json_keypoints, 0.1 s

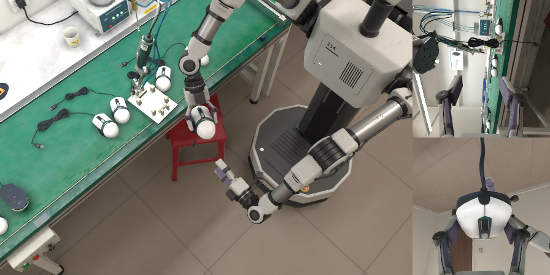R 623 -194 296, 25 56 -79, -91 42 1, 72. L 640 -85 134, -9 -100 -1, -1 1 -100, 66. Camera 1113 252 1532, -33 -29 -90, -71 70 4
{"right": {"points": [592.3, -262.0, 390.2, 664.5, -213.8, 295.4, 580.9, -174.8, 296.5]}, "left": {"points": [650.7, 34.6, 135.0, 639.6, -84.6, 91.0, 640.8, -85.2, 177.4]}}

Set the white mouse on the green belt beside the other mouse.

{"right": {"points": [592.4, -262.0, 390.5, 660.4, -211.7, 295.8, 584.7, -176.5, 296.8]}, "left": {"points": [650.4, 34.6, 112.6, 639.3, -84.6, 68.6, 640.5, -85.3, 154.9]}}
